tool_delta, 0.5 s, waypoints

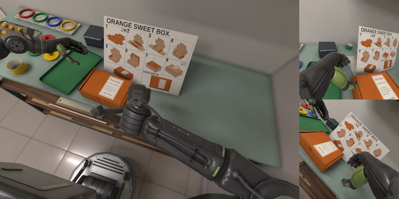R -26 496 247, 0 99 15, 3 -15 99, 52, tips 15 13 125, 21 81 125, 4 80 125, -12 81 122, -28 83 109. L -289 507 481, 73 64 -22, -29 0 -96, 64, tips 15 -7 124, 21 -87 126, 4 -86 125, -13 -87 122, -28 -89 109. Base. Camera 1510, 6 89 46, 100 -6 0

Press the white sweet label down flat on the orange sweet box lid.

R500500500500500500501t499500500i500500500m500500500r500500500l500500500 L503580454500462500501t499500500i500500500m500500500r500501500l500500500
